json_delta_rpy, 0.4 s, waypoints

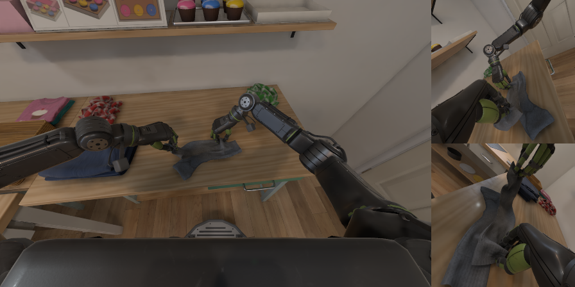R 503 -25 876, 0 0 -100, -15 99 0, 13, tips 15 31 124, 21 59 126, 4 59 125, -12 57 122, -28 58 110. L 381 152 994, 14 -20 -97, -53 81 -24, 0, tips 15 -42 125, 22 -52 126, 2 -50 127, -13 -47 122, -27 -49 109. Base. Head 0 54. Camera 95 2 1420, 58 0 -81, 0 -100 0

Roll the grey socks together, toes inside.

{"right": {"position": {"x": -0.1, "y": -1.0, "z": -4.0}, "rotation": {"roll": -0.1, "pitch": 0.1, "yaw": 0.0}, "grip": 0.00, "thumb": {"thumb_x": 0.0, "thumb_y": 8.5, "thumb_z": -0.6}, "index": {"index_x": 0.0, "index_y": -10.2, "index_z": -0.7}, "middle": {"middle_x": 0.0, "middle_y": -6.5, "middle_z": 0.0}, "ring": {"ring_x": 0.0, "ring_y": -9.2, "ring_z": 0.1}, "little": {"little_x": -0.2, "little_y": -9.7, "little_z": 0.1}}, "left": {"position": {"x": 0.3, "y": 0.1, "z": -0.1}, "thumb": {"thumb_x": 4.4, "thumb_y": -35.3, "thumb_z": -18.7}, "index": {"index_x": -3.6, "index_y": 21.2, "index_z": -10.4}, "middle": {"middle_x": 3.9, "middle_y": 12.8, "middle_z": -7.2}, "ring": {"ring_x": 0.0, "ring_y": 0.1, "ring_z": 0.0}, "little": {"little_x": 0.0, "little_y": 0.1, "little_z": 0.0}}, "head": {"pan": 0.2, "tilt": 0.0}}
